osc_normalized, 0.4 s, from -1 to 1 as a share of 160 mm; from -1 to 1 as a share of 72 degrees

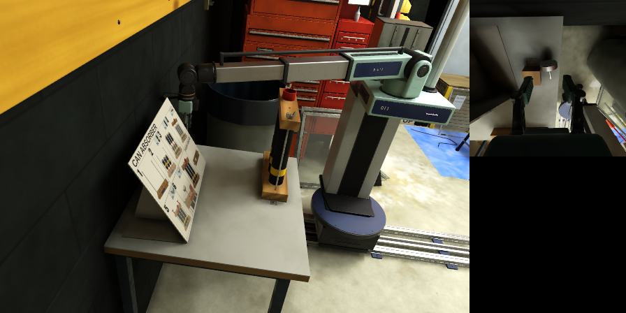R 381 -900 92, 0 0 -100, -100 -5 0, 55. Camera 1521 -625 731, -84 -5 -54, -12 99 9

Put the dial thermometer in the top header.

[-0.003, -0.031, -0.027, 0.000, 0.007, -0.004, -0.15]
